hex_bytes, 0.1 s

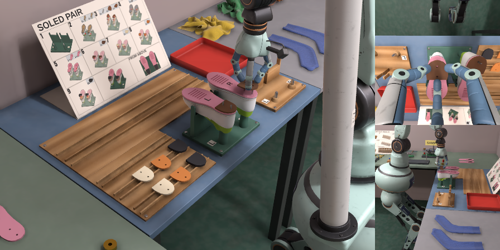R 173 684 1099, 0 100 1, -94 0 -33, 32, tips 0 -23 146, 22 12 147, -21 12 147. Base. Camera 849, 0 61 79, 100 -1 0

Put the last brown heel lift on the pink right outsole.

7FE7F5817800800800E03800800800800800800800800800800800800
